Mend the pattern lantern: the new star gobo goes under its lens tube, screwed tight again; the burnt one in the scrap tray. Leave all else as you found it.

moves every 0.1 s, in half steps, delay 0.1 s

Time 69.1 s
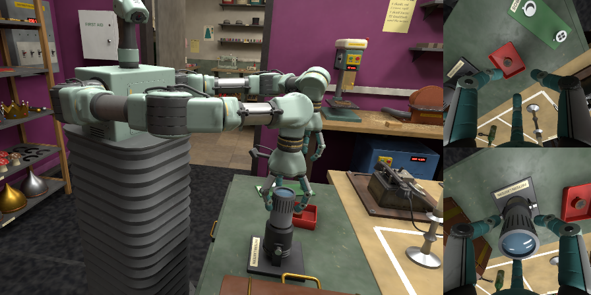C520 R545598413500600501584499555066t500460647i535521646m465521646e476537392 L574588475500600500533500595054t500535646i531482647m470483646e549540541

R496496499501352498500
R497496501501342498500
R497496501500338500500
R497498501499338497500
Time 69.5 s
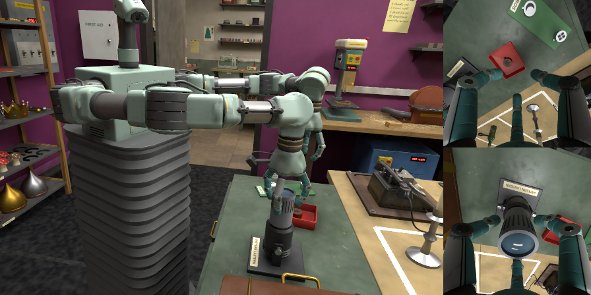C520 R545598413500600501523499597066t500459647i535521646m465521646e476534393 L574588475500600500533500595054t500535646i531482647m470483646e549540541

R496496499499336497500
R496496499499336497500
R496496499498336499500
R496498500498338499500
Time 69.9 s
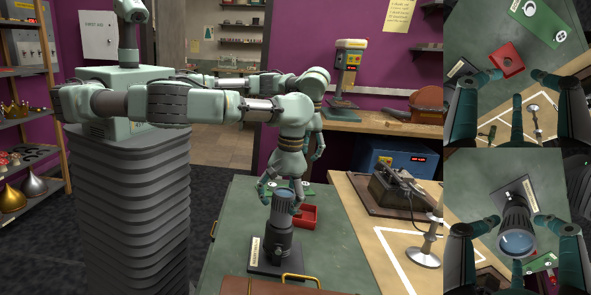C520 R545598413500600501439499579066t500459647i535521646m465521646e476532394 L574588475500600500533500595054t500535646i531482647m470483646e549540541

R496496500500338500500
R496496500501338498500
R496496500501336498500
R496498499501336498500
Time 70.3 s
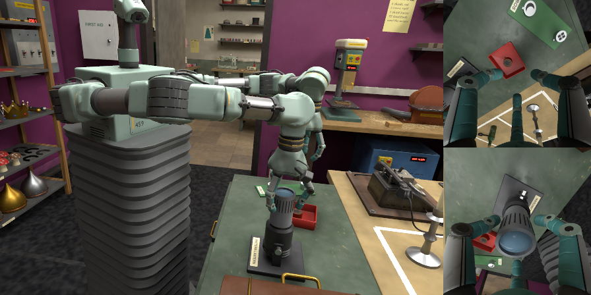C520 R545598413500600501400500504066t500459647i535521646m465521646e477530395 L574588475500600500533500595054t500535646i531482647m470483646e549540540

R496498499498336499500
R498496499498338499500
R497496501498338499500
R496496500500338500500
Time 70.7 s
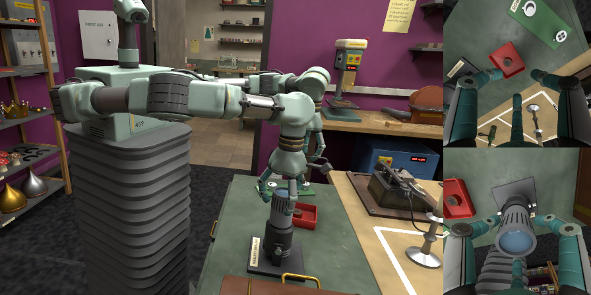C520 R545598413500600500434500425066t500459647i535521646m465521646e477529396 L574588475500600500533500595054t500535646i531482647m470483646e549540540

R496496500500336500500
R496498499500336500500t500505500i496497500m504497500
R496498499500336500500
R496498499500364500500t500505500
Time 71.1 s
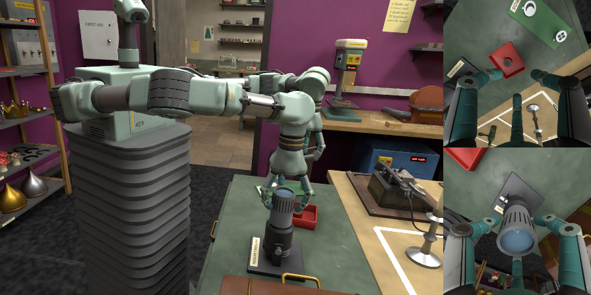C520 R545597413500600500516500401062t500461647i534520646m466520646e477527396 L574588475500600500533500595054t500535646i531482647m470483646e549540540

R496496500500410500500t500505500i496498500m504498500
Rt500501500i496498500m504498500
Ri500501500m504498500
Rt500506498i494496498m506497498
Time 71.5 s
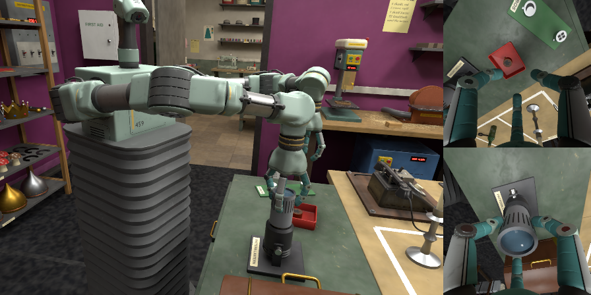C520 R546597413500600500561500421055t500464647i531518647m469517647e477527396 L574588476500600500533500595054t500535646i531482647m470483646e549540540

Rt500516495i482489493m517491493
R496498499500508500500t500525491i471482486m528485487
R496496499500550500500t500526490i469481484m530483485
R496496499500598500500
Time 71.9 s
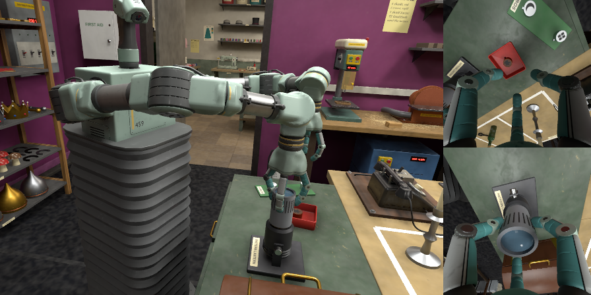C520 R545598413500600500558500418051t500466646i530517646m472516646e477527396 L574588475500600500533500595054t500535646i531482647m470483646e549540540

R496496499500636500500
R496496499500654500500m529484486
R496496499500660500500
R496496499500662500500e503520499
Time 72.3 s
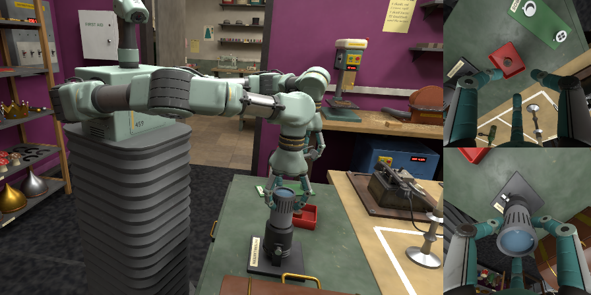C520 R545598413499600500485500401051t500466646i530517646m472516646e477528396 L574588476500600500533500595054t500535646i531482647m470483646e549540540

R496496499498664499500
R496496499498664499500
R497496497498664499500
R497496497500664500500
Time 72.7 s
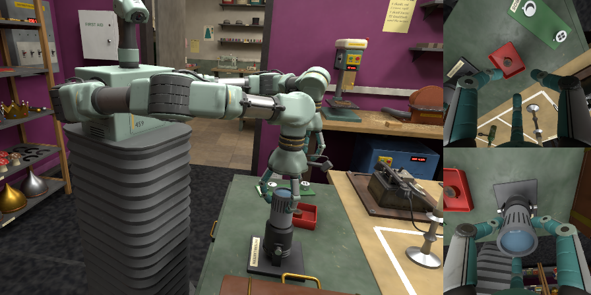C520 R546598413499600500414500449051t500466646i529517646m471516646e477530395 L574588476500600500533500595054t500535646i531482647m470483646e549540540

R495496496500662500500
R495496496500662500500
R495496496498662499500
R494496498498664499500
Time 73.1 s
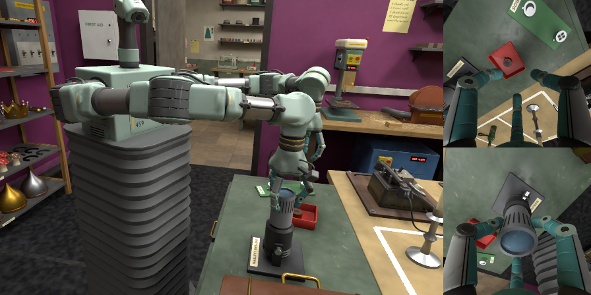C520 R546598413500600501406500533051t500467646i529518646m471516646e477531395 L574588476500600500533500595054t500535646i531482647m470483646e549540540

R494496498500664500500
R494496498500664500500
R493496497500664500500i471480485m530485485
R493496497500664500500
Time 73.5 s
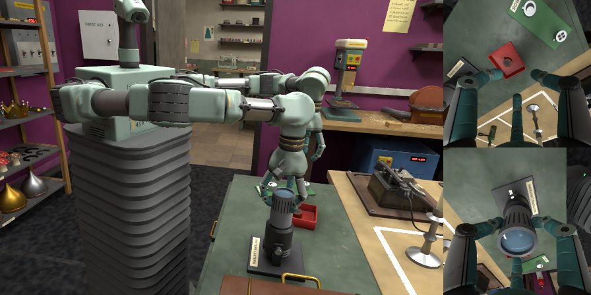C520 R546598413500600500466500594051t500467646i529518646m471516646e477533394 L574588475500600500533500595054t500535646i531482647m470483646e549540540

R493496497500664500500
R492496499500662500500
R492496499500662500500
R494496500500654500500t500519494i477484490m523487490
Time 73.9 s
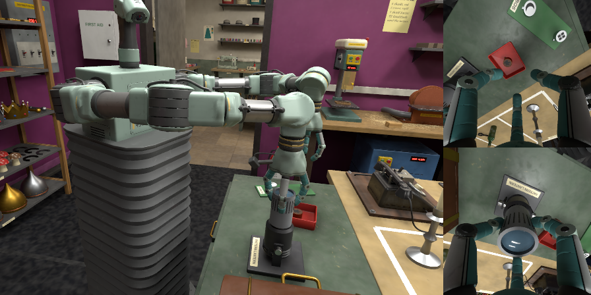C520 R546598413501600500551500586051t500467646i530517646m472517646e477534393 L574588475500600500533500595054t500535646i531482647m470483646e549540540

R494496500500616500500t500506499i492494498m508495498
R494496500500568500500t500499500i500501500m499500500
Rt500498500i501501500m498501500
Rt500497500i502501500m497501500
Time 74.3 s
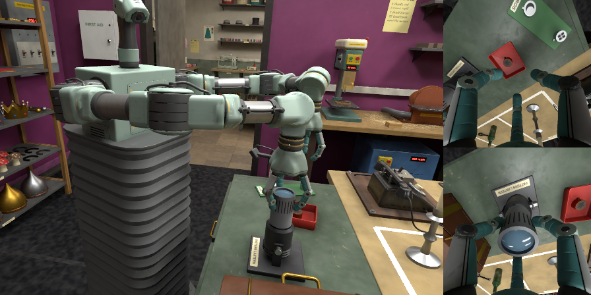C520 R546598412500600500586500551056t500465647i532519647m470518647e477536393 L574588475500600500533500595054t500535646i531482647m470483646e549540541

R496498500500502500500t500496500i503501500m497501500
R496498500t500495500i504502500m495502500
Ri503501500
Ri501501500
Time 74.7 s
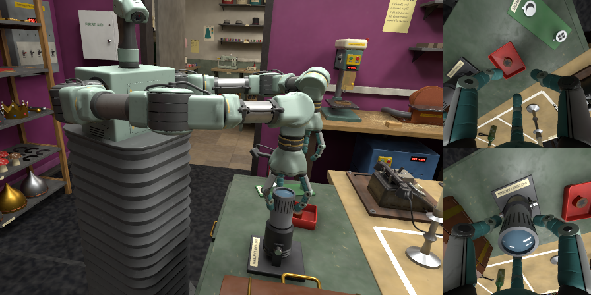C520 R545598412500600500587500550064t500460647i535520647m466520647e477536393 L574588475500600500533500595054t500535646i531482647m470483646e549540540

R496498500500474500500
R496498500500426500500
R496496500500380500500
R496496500500352500500
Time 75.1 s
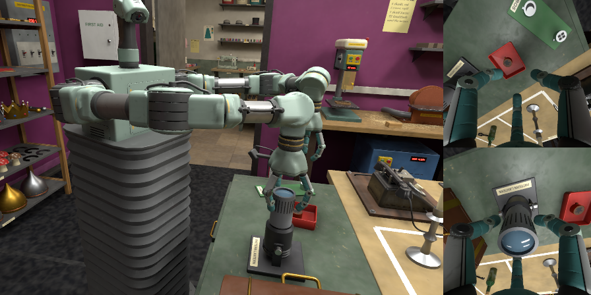C520 R546598413500600500569500573066t500460647i535521647m465521646e477535394 L574588475500600500533500595054t500535646i531482647m470483646e549540540

R496496500500342500500
R496498500500340500500
R496498500500338500500
R496498500499338502500
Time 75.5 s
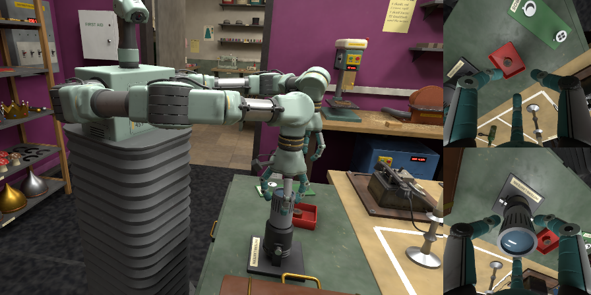C520 R545598413500600500490500599066t500460647i535521647m465521646e477533394 L574588475500600500533500595054t500535646i531482647m470483646e549540540

R496498500499336502500
R496498500500336500500
R496498500500336500500
R496498499500338500500
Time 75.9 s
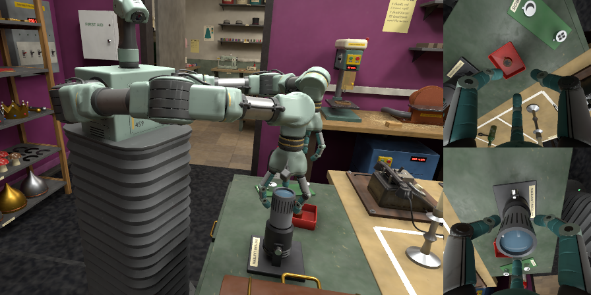C520 R545598413500600500417500555066t500460647i535521647m465521646e477531395 L574588475500600500533500595054t500535646i531482647m470483646e549540540

R496496499500338500500
R496498500500338500500
R496498500500336500500
R496498500500336500500
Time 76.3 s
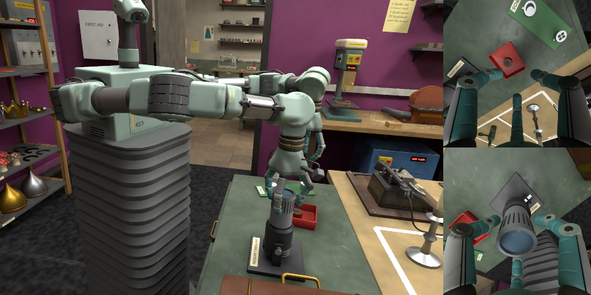C520 R546598413500600500404500471066t500460647i535521647m465521646e477529396 L574588475500600500533500595054t500535646i531482647m470483646e549540540

R496498500500336500500
R496496500500338500500
R496496500500338500500
R496498500500338500500
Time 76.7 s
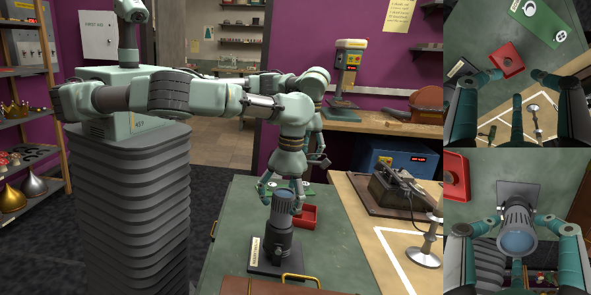C520 R546598413500600499462500408066t500460647i535521647m465521646e477528396 L574588475500600500533500595054t500535646i531482647m470483646e549540540

R496498500500336500500t500505500i496497500m504497500
R496498499500336500500
R496498499500364500500t500505500i495497500m504498500
R496498499500410500500t500505500i495497500m504498500
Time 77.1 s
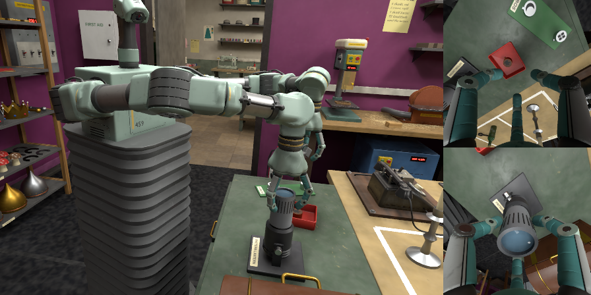C520 R546598413500600500537500407058t500464647i532518647m468518647e477527396 L574588475500600500533500595054t500535646i531482647m470483646e549540540

Rt500505500i495497500m504498500
Rt500501500i499499500m501500500
Rt500510497i488492496m512493496
Rt500519493i476486489m524487490
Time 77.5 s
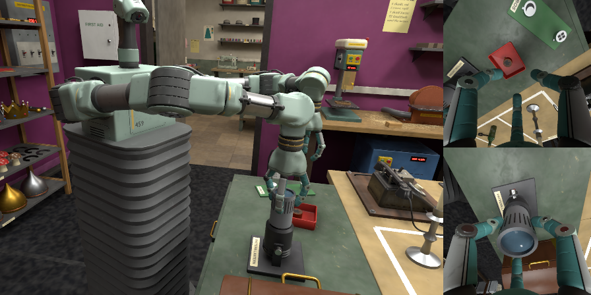C520 R546598413500600500562500421054t500465647i530518647m469517647e477527396 L574588476500600500533500595054t500535646i531482647m470483646e549540540

R496498500500508500500t500526489i468481483m532482484
R496496500500550500500
R496496500500596500500m530484485
R496496499500636500500e504520501
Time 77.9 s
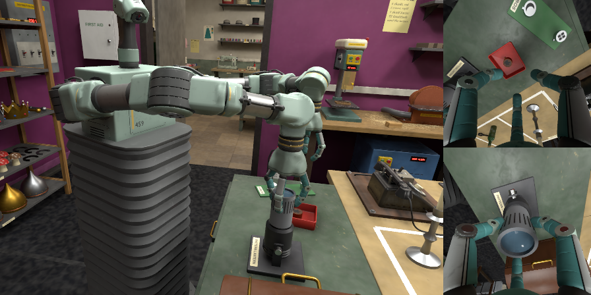C520 R546598413500600500545500411051t500467646i529517646m471517646e477527396 L574588475500600500533500595054t500535646i531482647m470483646e549540540

R496496499500654500500
R496496499501662498500
R496496499501662498500
R496496499501664498500
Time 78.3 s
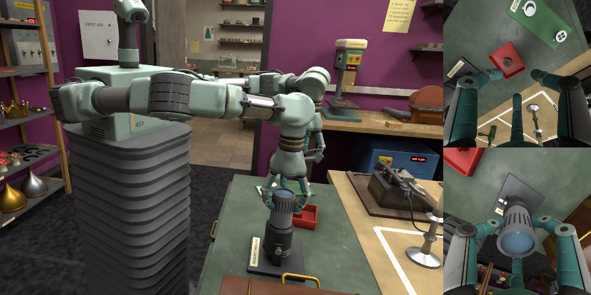C520 R546598413500600500464500407051t500467646i529517646m471517646e477529395 L574588476500600500533500595054t500535646i531482647m470483646e549540540

R494496498500662500500
R494496498500664500500
R494496498500664500500
R494496498500664500500
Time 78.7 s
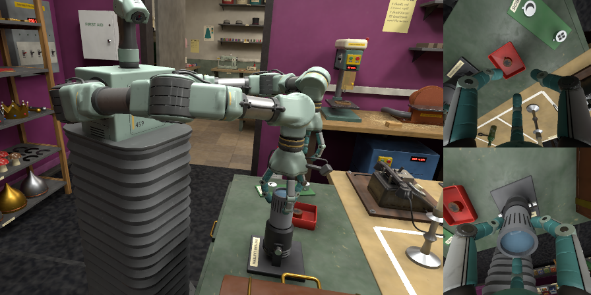C520 R546598413500600500405500469051t500467646i529517646m471517646e477530395 L574588476500600500532500595054t500535646i531482647m470483646e549540540

R494496498500662500500
R494496500500662500500
R494496500500662500500
R494496500500664500500
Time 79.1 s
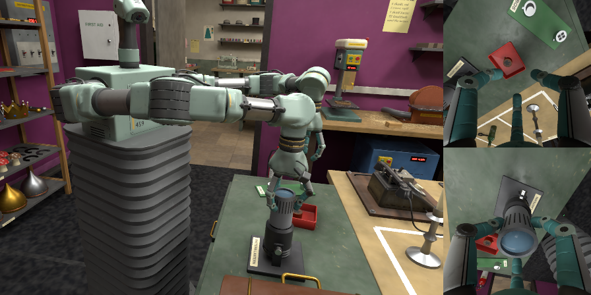C520 R546598413499600500415499553051t500467646i529517646m471517646e477532395 L574588475500600500533500595054t500535646i531482647m470483646e549540540

R494496500500664500500
R494496500500664500500
R494496500500664500500
R494496500500662500500
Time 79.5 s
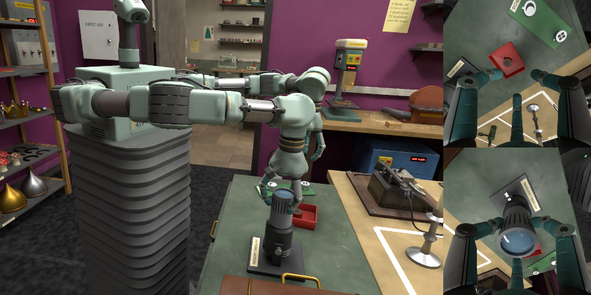C520 R546598413500600500488500599051t500467646i529517646m471517646e477533394 L574588475500600500533500595054t500535646i531482647m470483646e549540541

R494496500500662500500
R493496502500662500500
R495496502500656500500t500518493i476486489m523487490
R495496502500616500500t500506499i491495498m508495498
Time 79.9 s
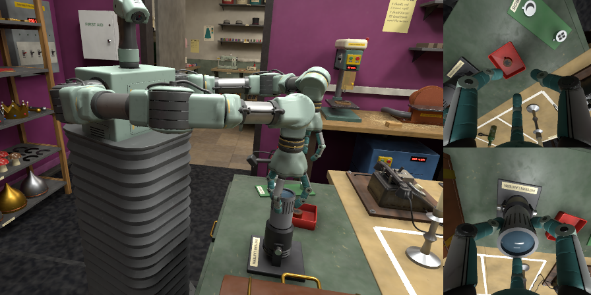C520 R546599413500600500568500573051t500467646i529517646m471517646e477535393 L574588475500600500533500595054t500535646i531482647m470483646e549540541

R496496500500568500500t500499500i501500500m499500500
Rt500498500i502501500m498501500
R496496500t500497500i503501500m498502500
Rt500496500i503502500m497502500
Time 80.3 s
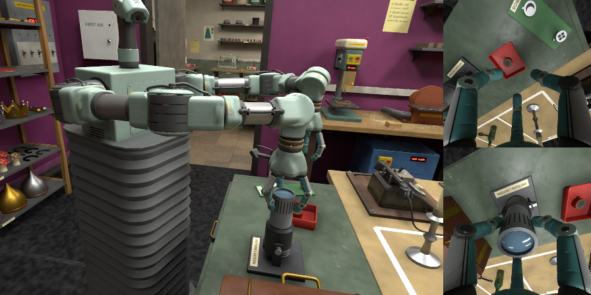C520 R545598413500600500586500550057t500464646i532518647m468518646e477536393 L574588475500600500533500595054t500535646i531482647m470483646e549540541

Rt500495500i504502500m496502500
hold
Rm498501500
R496498499500474500500
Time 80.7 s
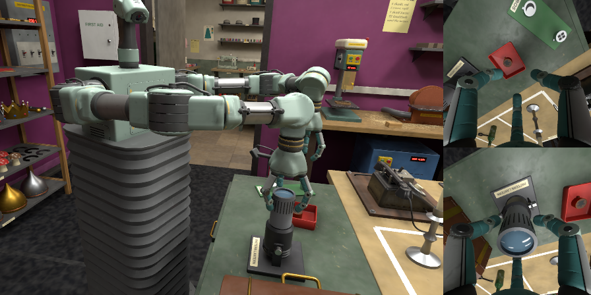C520 R545598413500600500587500550065t500459646i535520647m465520646e477536393 L574588475500600500533500595054t500535646i531482647m470483646e549540540

R496498500500428500500
R496498500500382500500
R496498500500352500500
R494498498498342499500
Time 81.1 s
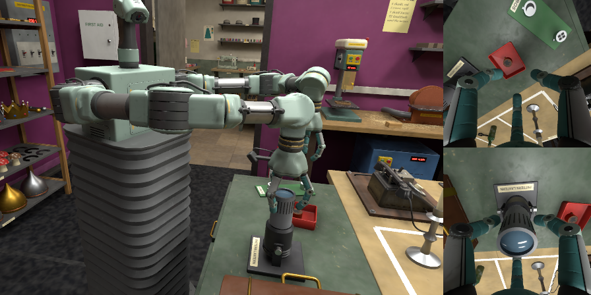C520 R546598413500600500553500585066t500459646i535520647m465520646e477535394 L574588475500600500533500595054t500535646i531482647m470483646e549540540

R494498498501338498500
R496496499501338498500
R496496499501338498500
R496498500500338500500
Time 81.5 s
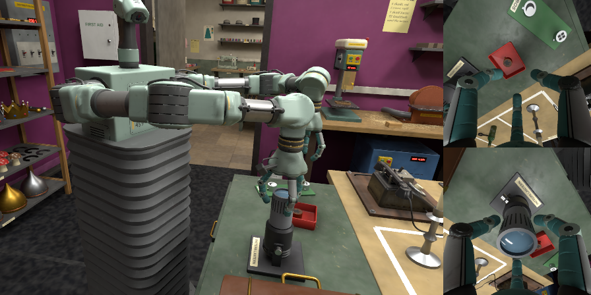C520 R545598413500600501479500598066t500459646i535520647m465520646e477533394 L574588475500600500533500595054t500535646i531482647m470483646e549540540

R496498500498336499500
R496498500500336500500
R496498499501336498500
R496498500501338498500
